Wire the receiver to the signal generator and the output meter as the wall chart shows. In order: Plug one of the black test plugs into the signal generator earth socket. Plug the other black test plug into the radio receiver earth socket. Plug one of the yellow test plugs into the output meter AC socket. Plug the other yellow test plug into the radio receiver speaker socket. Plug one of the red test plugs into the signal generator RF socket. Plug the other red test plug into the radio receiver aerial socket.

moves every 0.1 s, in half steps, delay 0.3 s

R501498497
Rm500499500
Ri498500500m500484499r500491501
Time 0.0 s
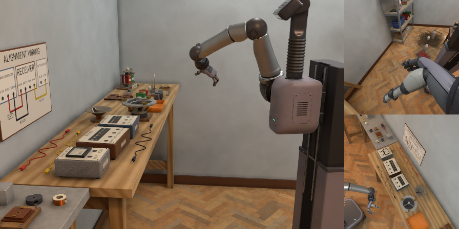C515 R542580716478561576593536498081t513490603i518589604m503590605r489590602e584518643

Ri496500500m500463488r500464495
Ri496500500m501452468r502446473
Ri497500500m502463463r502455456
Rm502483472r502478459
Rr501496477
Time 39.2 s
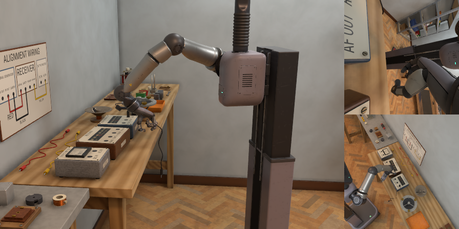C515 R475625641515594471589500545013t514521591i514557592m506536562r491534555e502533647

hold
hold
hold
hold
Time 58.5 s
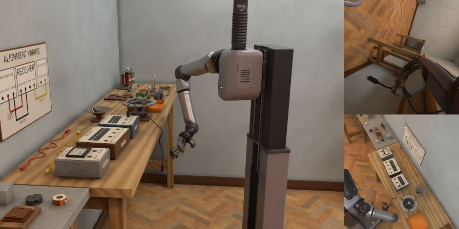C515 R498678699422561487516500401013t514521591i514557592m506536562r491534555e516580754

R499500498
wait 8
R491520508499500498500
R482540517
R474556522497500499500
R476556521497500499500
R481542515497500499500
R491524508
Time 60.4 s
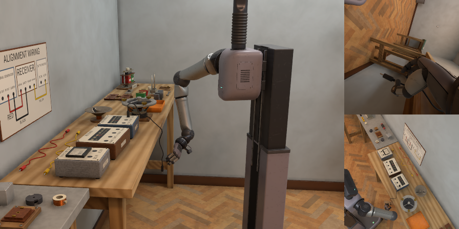C515 R493688704422562486516498401013t514521591i514557592m506536562r491534555e514588748

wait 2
R484514498498500504500
R469526497496500508500
R462532494
R466528492
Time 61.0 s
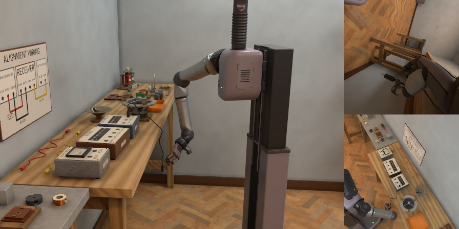C515 R493689704422561486516497401013t514521591i514557592m506536562r491534555e514588748

R478518495
hold
hold
Rt501504500i501496500
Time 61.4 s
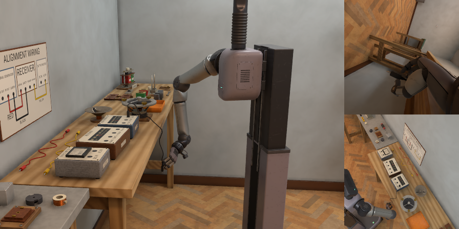C515 R487693703421559485516496401013t514521591i514557592m506536562r491534555e513593743

R501498497t501505500i501495500
Rt500505500i500495500
Ri500495500
Ri501495500
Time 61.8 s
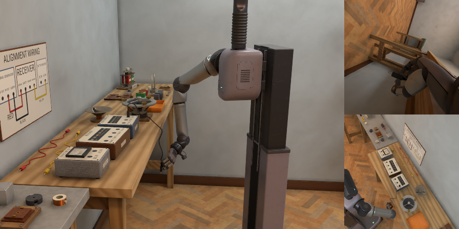C515 R487694703421559485516496401009t515524591i515554592m506536562r491534555e513593742

Rt500501500i501495500
Rt500502500i501495500
Rt500503500i500495500
Rt500502498i500497498
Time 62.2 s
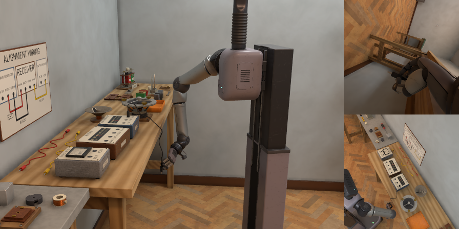C515 R487694703421559485516496401003t514527591i516549592m506536562r491534555e513593742

Rt501508495i501492494m500500498r500500498
Rt502513491i503487490m500500497
Rt502515492r500500497
Rt502516492i503485491m500500497
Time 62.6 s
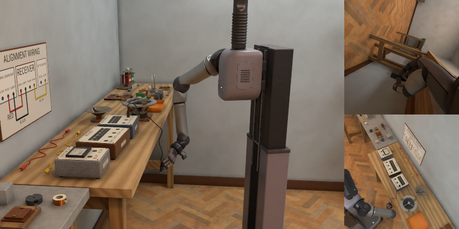C515 R487694703420559485516496401003t514526591i515547592m506536562r491534555e513593742

Rm500500497r500500498
Rt502516491r500500498
Rm500500497r500500498
hold
